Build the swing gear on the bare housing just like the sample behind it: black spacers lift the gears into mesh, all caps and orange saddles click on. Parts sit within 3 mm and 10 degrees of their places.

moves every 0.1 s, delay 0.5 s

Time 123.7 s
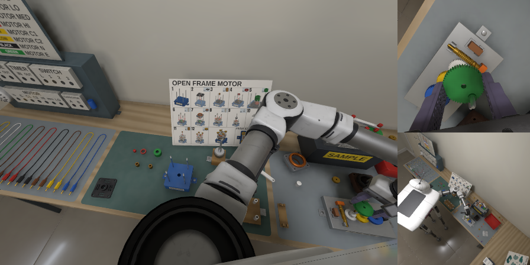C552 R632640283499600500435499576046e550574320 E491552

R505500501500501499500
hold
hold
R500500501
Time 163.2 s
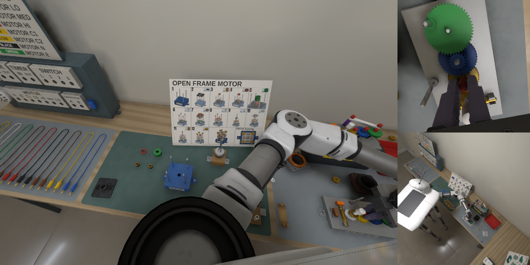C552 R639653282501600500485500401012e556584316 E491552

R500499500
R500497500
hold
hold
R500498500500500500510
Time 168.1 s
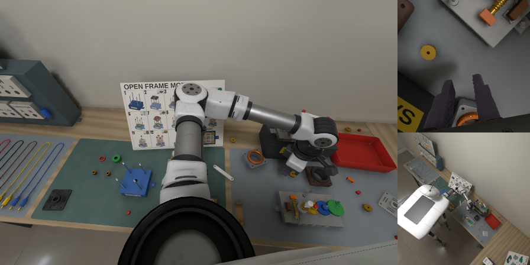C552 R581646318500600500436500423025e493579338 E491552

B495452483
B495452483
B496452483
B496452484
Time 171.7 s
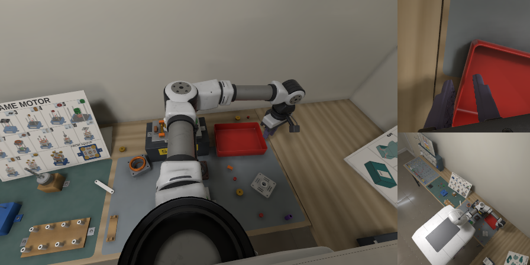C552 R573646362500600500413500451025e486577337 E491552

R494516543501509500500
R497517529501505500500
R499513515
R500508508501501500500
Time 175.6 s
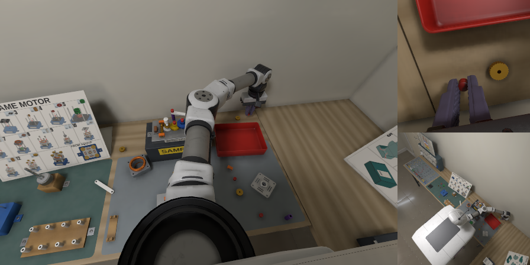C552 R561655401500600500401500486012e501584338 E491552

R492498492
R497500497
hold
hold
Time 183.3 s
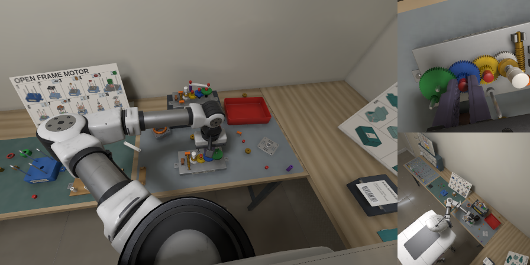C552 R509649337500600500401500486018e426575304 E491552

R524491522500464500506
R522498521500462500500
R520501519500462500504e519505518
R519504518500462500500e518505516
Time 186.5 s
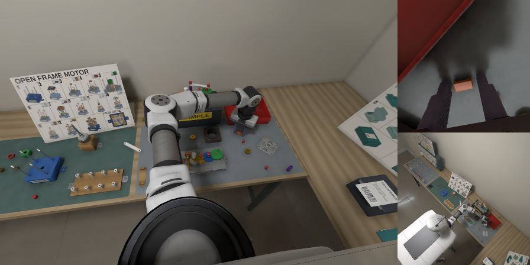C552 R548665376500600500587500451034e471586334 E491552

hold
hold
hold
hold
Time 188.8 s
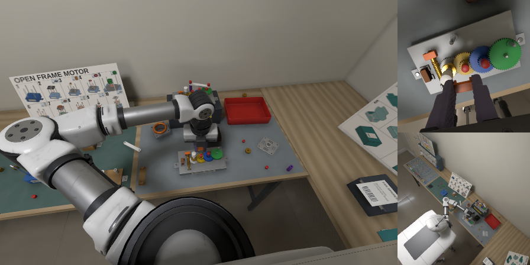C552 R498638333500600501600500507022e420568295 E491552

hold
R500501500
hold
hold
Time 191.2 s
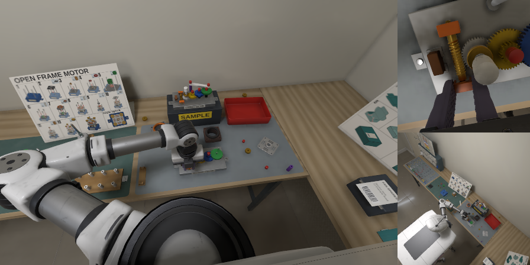C552 R489658325500600500599500515022e413578281 E491552

R500501501500500500500
R500498501
R500496501
R500495501
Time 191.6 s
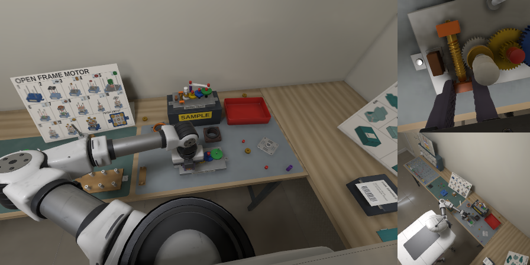C552 R489659326500600500599500515022e413579282 E491552

hold
hold
R500498501500500500510
R500500501500500500506
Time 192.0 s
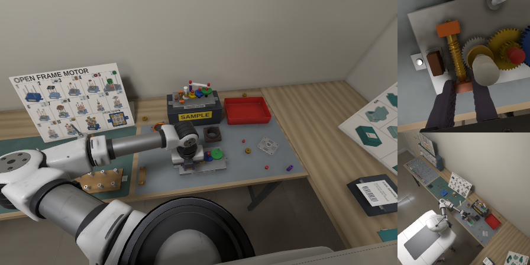C552 R489658325500600500599500515022e413578281 E491552

hold
R500499500
R500488500
R502475499
R510462500
R521456501
R538462502
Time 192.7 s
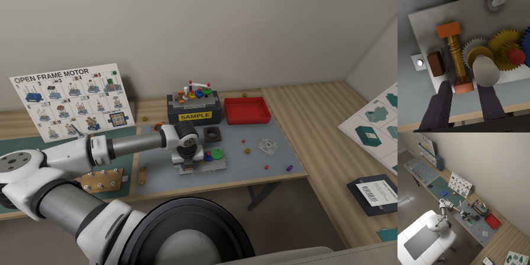C552 R489658326500600500599500515032e413578281 E491552

R553473502e529492552
R563485502e539500562
R566493502500502500497
R566500502500506500500
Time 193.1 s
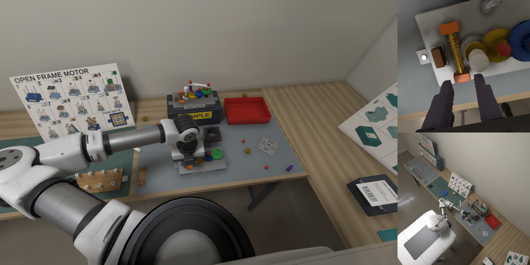C552 R490650325500600500599500515028e413573282 E491552

R566505502500512500500
R565510503500518499500
R565515503500523499500
R564517503500526499500
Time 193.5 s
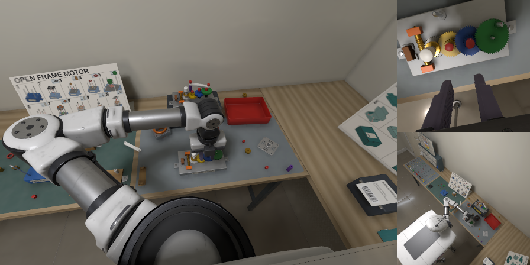C552 R509638326500600500599500515028e423569300 E491552

R564518502500526499500
R561519502501523499500
R556520502501519499500e555516515
R538523502500513499500e538517508
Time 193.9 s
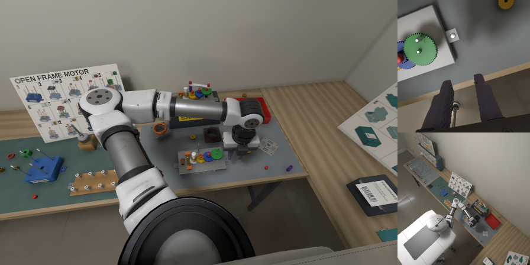C552 R536640328499600500600501500028e446571322 E491552

R520524502e520516503
R506518502e508511500
R502511501
R500504500501500500500
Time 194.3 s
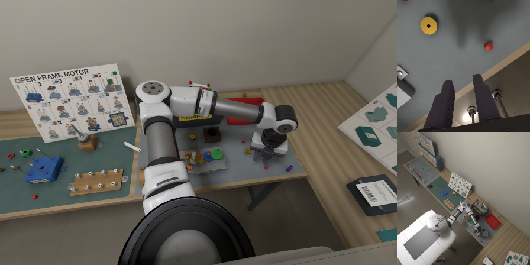C552 R561647329500600500594500466025e472575335 E491552

hold
hold
hold
R499511501
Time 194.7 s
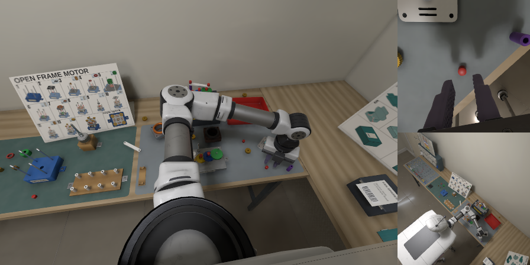C552 R572655329500600499589500455025e483581337 E491552

R498522502
R498525502
R500518501
R500509500
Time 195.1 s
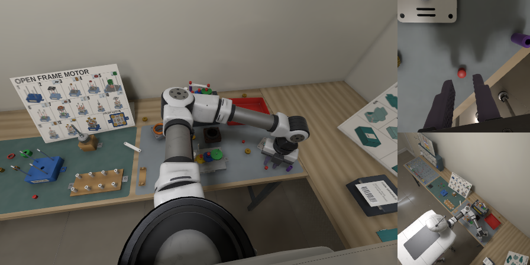C552 R572657329500600500589500455025e484582337 E491552

hold
hold
R500500500500501499475
hold
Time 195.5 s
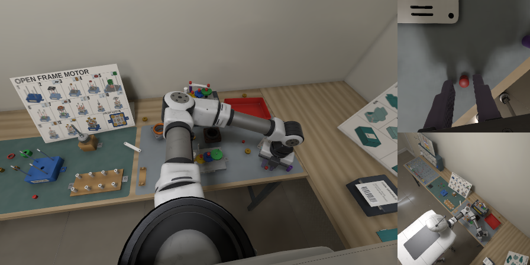C552 R571664330500600500589500455025e484585336 E491552

R500500500500500500500
hold
hold
hold
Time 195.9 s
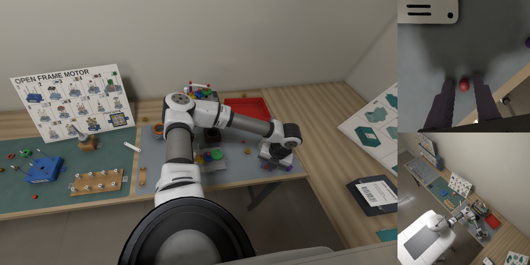C552 R571666330500600500589500455025e484586336 E491552

hold
hold
R491494502
R480487503
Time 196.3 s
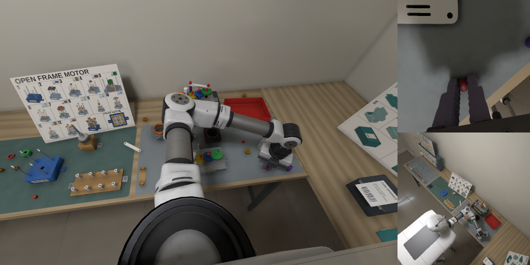C552 R571666330500600500589500455012e484586336 E491552

R467480506
R458476506
R451473508
R447473508
R444474509
R444475509
R445477509e450485468
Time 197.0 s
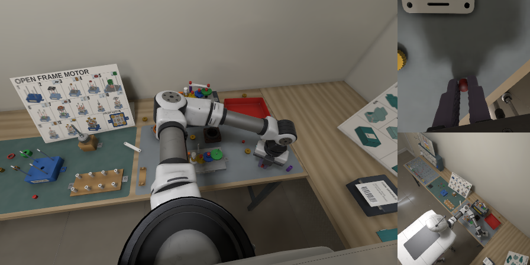C552 R564661331500600501589500455012e476583335 E491552

R449481508
R457489506
R468495505
R480499503
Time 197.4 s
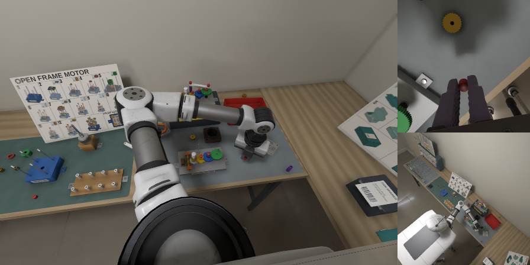C552 R544651334501600500589500455012e455575328 E491552

R490500502
R496501501
hold
hold
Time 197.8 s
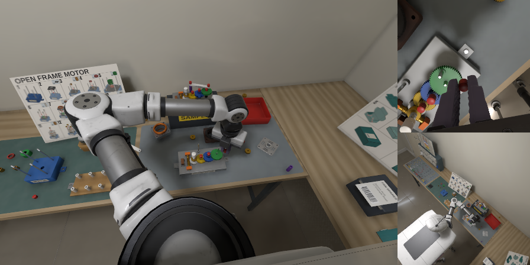C552 R522643337501600500589500455012e434569313 E491552

hold
R500508500
R500516501
R500516501
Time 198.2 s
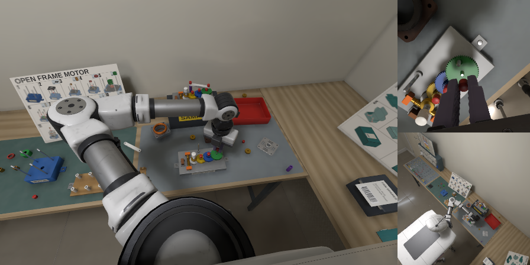C552 R518642338500600500589500455012e432569311 E491552

R500511501
R500508500
R500507500
R500507500
R500507500
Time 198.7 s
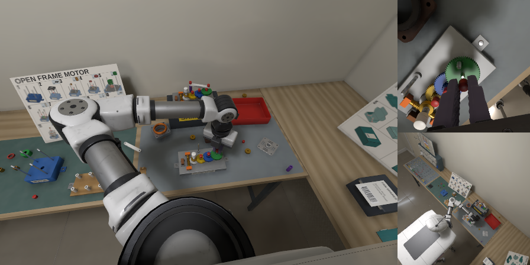C552 R517646338500600500589500455012e433570311 E491552

R500507500
R501508500
hold
hold
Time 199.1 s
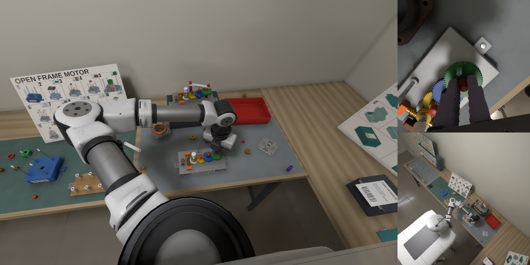C552 R517649338500600500589500455012e433572312 E491552

R500505500
R501501500
R501499500
R501497500
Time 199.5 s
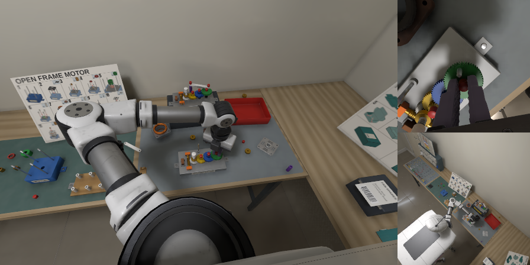C552 R517650339500600500589500455012e433573312 E491552

hold
hold
R501498500500500500510
R501500500500500500506
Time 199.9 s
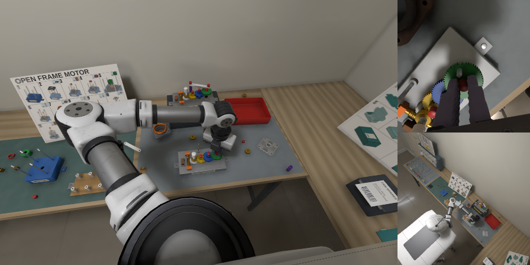C552 R517650338500600500589500455012e433572312 E491552

hold
R501498500
R500487500
R501473500
R510460498
R524457496
R544472493
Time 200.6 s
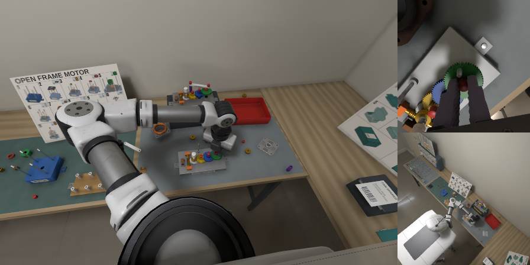C552 R517650338500600500589500455015e433572312 E491552

R560492491500501500505e550500538
R568505489
R570508489499500500508
R569509489
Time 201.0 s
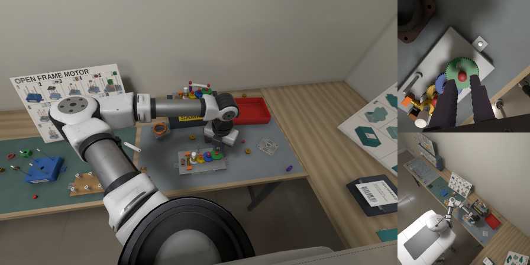C552 R519641338500600500589500455018e434567312 E491552

R569511489500500499500
R568513490
R568513490
R567513490
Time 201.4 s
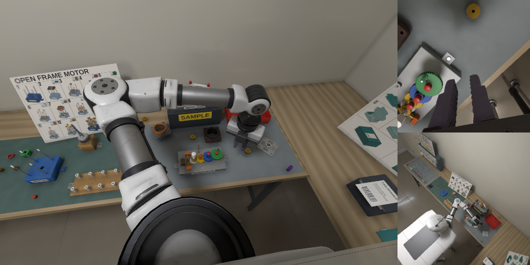C552 R540634335500600500589501454018e451565325 E491552

R563515490
R545520493
R526524496
R510520500
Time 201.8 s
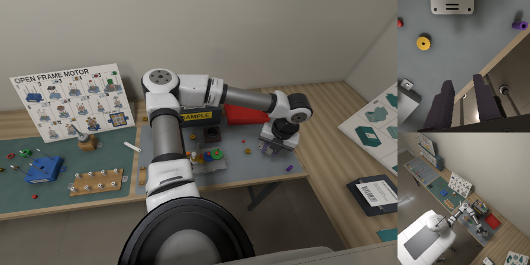C552 R568638331500600500589500455026e479567336 E491552

R503511500e502509501
R500505501e498506501
hold
hold
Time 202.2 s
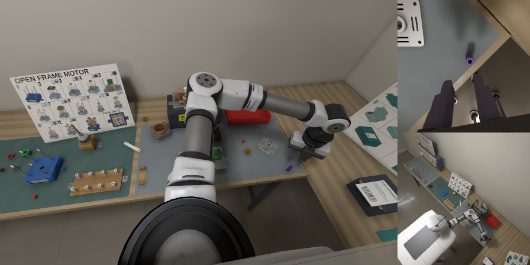C552 R592645327499600500589500454026e504572338 E491552

hold
hold
R499508501
R498517503
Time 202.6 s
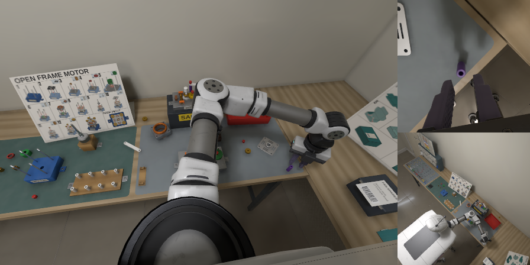C552 R595650327500600500589500454026e506575338 E491552

R498523503
R500522501
R500518499
R500512500
R500506500
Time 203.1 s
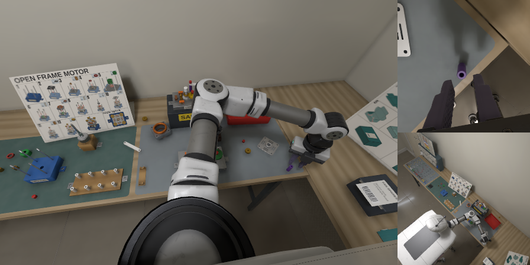C552 R594652327500600500589500454026e506576338 E491552

R500503500
hold
R500500500500499500474
hold
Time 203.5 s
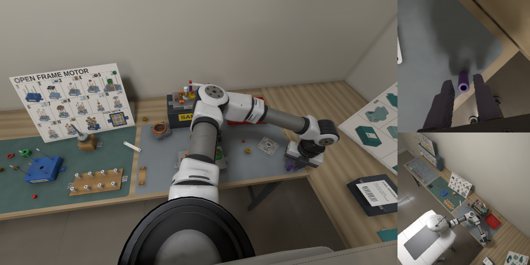C552 R594660328500600500589500454026e507580337 E491552

hold
hold
hold
hold
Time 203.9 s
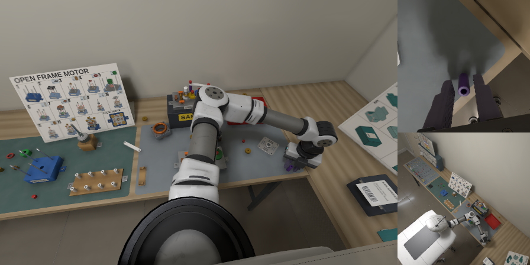C552 R594661328500600500589500454026e507581337 E491552

hold
hold
R489495503500499500500
R477489505500498500500
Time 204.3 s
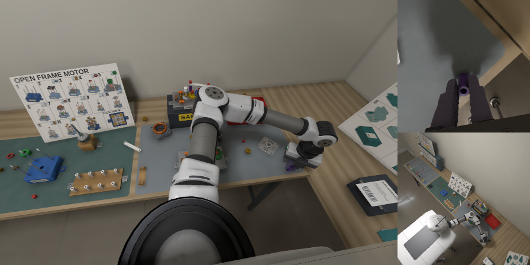C552 R594661328500600500589500455013e507581337 E491552

R462482508500496500500
R453479510500494500500
R446477512500491501500
R442477513499489501500
R440478513499488501500
